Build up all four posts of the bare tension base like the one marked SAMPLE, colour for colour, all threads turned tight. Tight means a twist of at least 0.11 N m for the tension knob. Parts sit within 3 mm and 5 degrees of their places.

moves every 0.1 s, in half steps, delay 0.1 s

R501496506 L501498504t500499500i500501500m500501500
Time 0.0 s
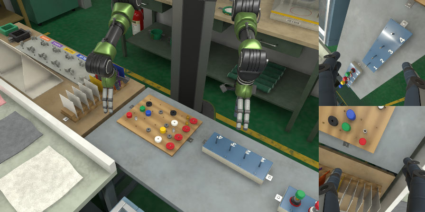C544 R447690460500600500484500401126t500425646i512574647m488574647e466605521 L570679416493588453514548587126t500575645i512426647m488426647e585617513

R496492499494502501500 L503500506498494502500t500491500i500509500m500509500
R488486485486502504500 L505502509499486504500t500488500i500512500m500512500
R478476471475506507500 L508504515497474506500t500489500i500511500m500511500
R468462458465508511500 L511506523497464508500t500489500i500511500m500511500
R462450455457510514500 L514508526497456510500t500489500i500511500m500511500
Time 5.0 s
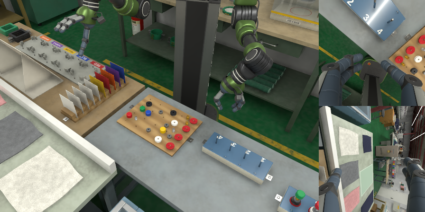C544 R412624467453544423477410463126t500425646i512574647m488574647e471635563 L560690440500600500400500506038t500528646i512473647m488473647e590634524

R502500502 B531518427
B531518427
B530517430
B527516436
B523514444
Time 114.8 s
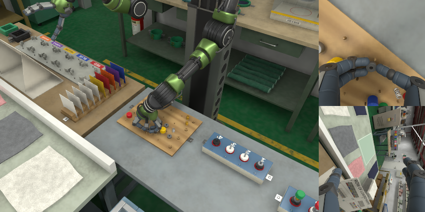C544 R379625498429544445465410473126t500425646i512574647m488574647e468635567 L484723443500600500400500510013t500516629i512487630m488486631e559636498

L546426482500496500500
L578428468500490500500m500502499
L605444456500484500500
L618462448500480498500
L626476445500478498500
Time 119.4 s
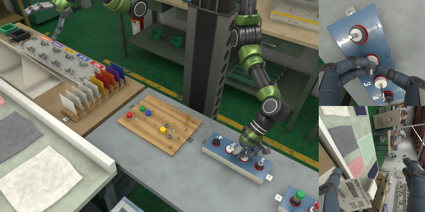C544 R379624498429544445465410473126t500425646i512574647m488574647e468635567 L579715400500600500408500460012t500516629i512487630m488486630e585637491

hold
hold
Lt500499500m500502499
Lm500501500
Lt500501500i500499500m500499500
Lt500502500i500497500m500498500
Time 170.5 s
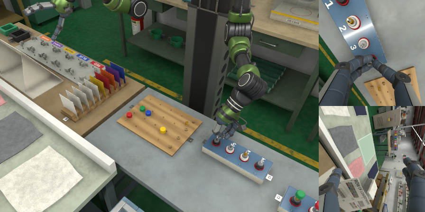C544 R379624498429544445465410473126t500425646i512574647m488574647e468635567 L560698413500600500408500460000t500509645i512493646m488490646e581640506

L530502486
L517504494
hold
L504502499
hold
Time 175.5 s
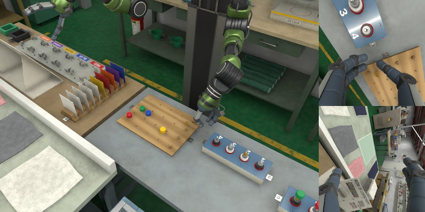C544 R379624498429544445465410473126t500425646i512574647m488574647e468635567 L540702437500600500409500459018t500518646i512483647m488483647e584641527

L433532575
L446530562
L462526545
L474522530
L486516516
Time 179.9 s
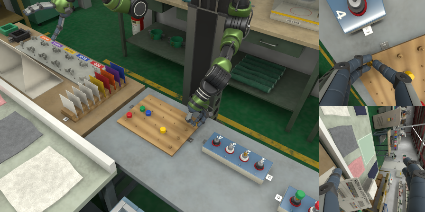C544 R379624498429544445465410473126t500425646i512574647m488574647e468635567 L539707437499600500409499459001t500509645i512492646m488491647e583641524

L572452422
L562462433
L550474447
L535484461
L523494475
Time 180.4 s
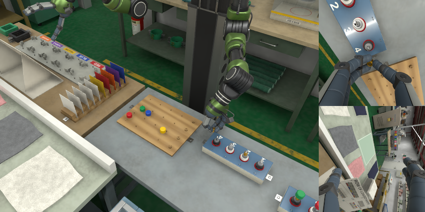C544 R379624498429544445465410473126t500425646i512574647m488574647e468635567 L552699422500600500408500460001t500509645i512492646m488491647e581641514

L514498486
L507502495
Lt500497499m500505497
hold
hold
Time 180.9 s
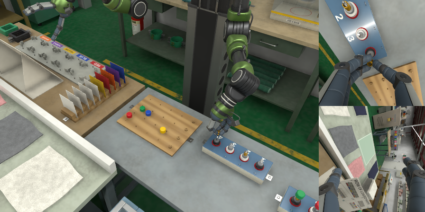C544 R379624498429544445465410473126t500425646i512574647m488574647e468635567 L554699419500600500408500460000t500509645i512492646m488492646e581641512

L502506502
L502512502
L502518502
L500522502
L500530502
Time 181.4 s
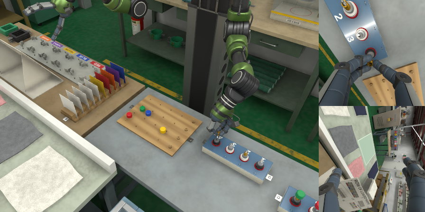C544 R379624498429544445465410473126t500425646i512574647m488574647e468635567 L554701419500600500408500460000t500509645i512492646m488492646e581641512

L500538502
L502536502
L502526502
L502514502
hold
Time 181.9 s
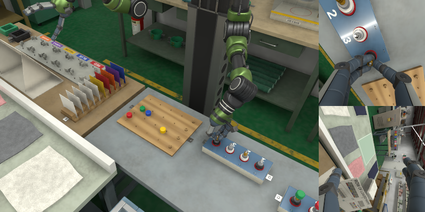C544 R379624498429544445465410473126t500425646i512574647m488574647e468635567 L554707419500600500408500460000t500509645i512492646m488492646e581641512

Lm500504499
hold
hold
Lt500498499i500501499m500502499
Lt500501500i500501500m500500499
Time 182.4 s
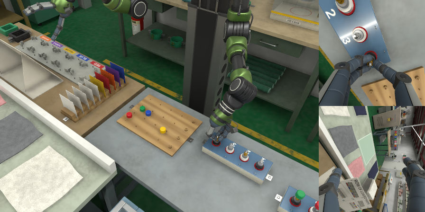C544 R379624498429544445465410473126t500425646i512574647m488574647e468635567 L554708419500600500408500460001t500509645i512492646m488491646e581641512

Lt500502500i500498500m500499500
Lt500503500i500497500m500497500
Lt500504500i500495500m500496500
Lt500508500i500490500m500491500
Lt500511500i500485500m500486500
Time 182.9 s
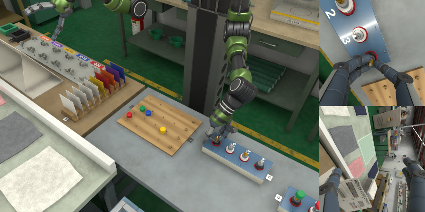C544 R379624498429544445465410473126t500425646i512574647m488574647e468635567 L554708419500600500408500460008t500514645i512488646m488488646e581641512

Li500490500m500490500
hold
hold
L500486502
L500462502
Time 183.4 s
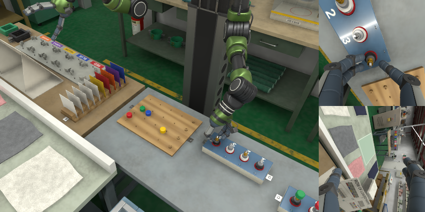C544 R379624498429544445465410473126t500425646i512574647m488574647e468635567 L554708419500600500408500460030t500524645i512477646m488477646e581641512

L484442514500504500500
L452436535500510500500
L421452559500518500500
L399478574500524500500
L388498581500528500500
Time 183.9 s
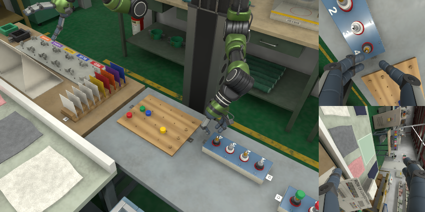C544 R379624498429544445465410473126t500425646i512574647m488574647e468635567 L546699425500600500406500466030t500524645i512477646m488477646e581641516

L384512584500530502500
L382516584500530502500
L382520586502530502500
L382520586502530502500
L382520586502530502500
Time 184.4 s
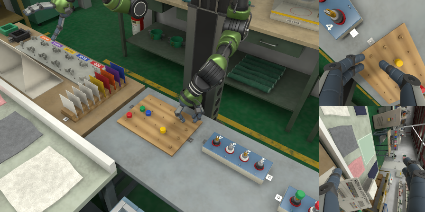C544 R379624498429544445465410473126t500425646i512574647m488574647e468635567 L522701441501600500401501486030t500524645i512477646m488477646e581641519

L382520586500530502500
L382520586500530502500
L386520582500530502500
L393520577500528502500
L406520567500524502500
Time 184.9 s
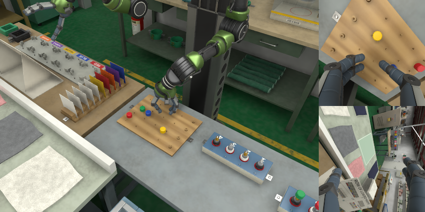C544 R379624498429544445465410473126t500425646i512574647m488574647e468635567 L498705458501600500400501507030t500524645i512477646m488477646e577641516

L421520557
L441518544
L460518531
L476514519
L487510510
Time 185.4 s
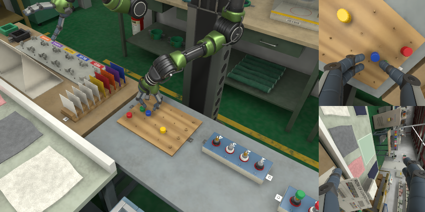C544 R379625498429544445465410473126t500425646i512574647m488574647e468635567 L484710467500600500401500515030t500524645i512477646m488477646e572641513

L495506505
hold
hold
hold
L502522500
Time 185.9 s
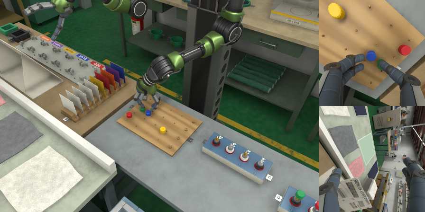C544 R379624498429544445465410473126t500425646i512574647m488574647e468635567 L483711468500600500401500515030t500524645i512477646m488477646e572641513

L500544500500502500500
L500552500
L500544502
L502526502
L502512502
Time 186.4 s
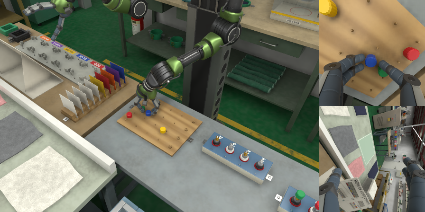C544 R379625498429544445465410473126t500425646i512574647m488574647e468635567 L483719468500600500401500516030t500524645i512477646m488477646e570640512

hold
hold
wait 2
Lt500496500i500504500m500504500
hold
Lt500496500i500504500
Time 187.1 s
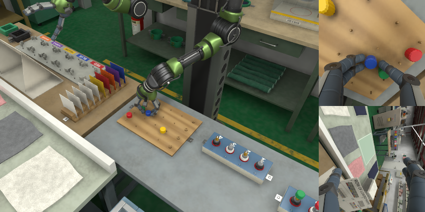C544 R379625498429544445465410473126t500425646i512574647m488574647e468635567 L483720468500600500401500516025t500521645i512479646m488479646e570640512

Lt500496500i500504500m500504500
Lt500496500i500504500m500504500
Lt500496500i500504500
Lt500499500i500501500m500499500
Lt500497498i500502499m500502499
Lt500494497i500504498m500504498
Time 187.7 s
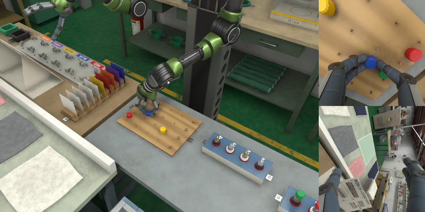C544 R379624498429544445465410473126t500425646i512574647m488574647e468635567 L483719468500600500401500516019t500518646i512482647m488481646e570640512

Lt500494498
L506486497i500505499
L511464492i500505499m500504499
L531446478500498500500
L561438458500496500500
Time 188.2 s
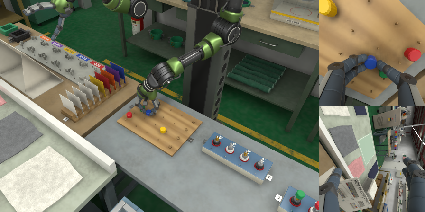C544 R379625498429544445465410473126t500425646i512574647m488574647e468635567 L483717468500600500401500516018t500517645i512482646m488482646e571640513

L589444440500490500500
L605456428500484500500
L615468422500478500500
L616476418500474498500
L618480416500474498500
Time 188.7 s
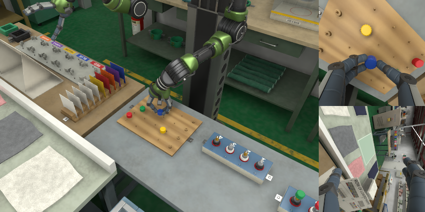C544 R379624498429544445465410473126t500425646i512574647m488574647e468635567 L502707455499600500400499506018t500517645i512482646m488482646e579641517

L618482416500474498500
L618482418500474498500
L616482418500472498500
L616480418500472498500
L618480416500472498500
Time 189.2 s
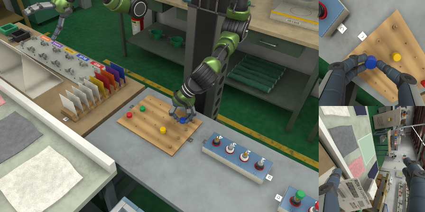C544 R379624498429544445465410473126t500425646i512574647m488574647e468635567 L525703438500600501401500488018t500517645i512482646m488482646e580641517

L618480416498474498500
L618482416498474498500
L618482418500474498500
L618480416500474500500
L616480418500474500500
